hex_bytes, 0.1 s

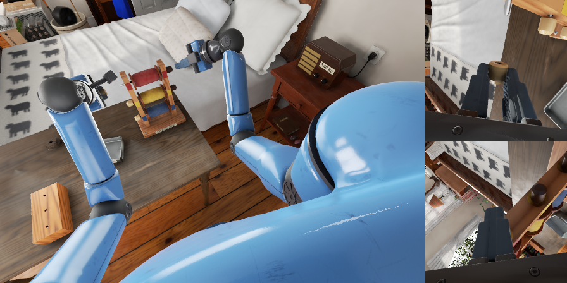R -123 421 608, -81 53 26, 32 77 -56, 0. L -374 422 460, -22 65 73, 33 75 -57, 21. Base. Camera 668, 0 84 54, 100 0 0

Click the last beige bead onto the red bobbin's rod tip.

800800800800800800FF187C7F580280880480CFFF800800800
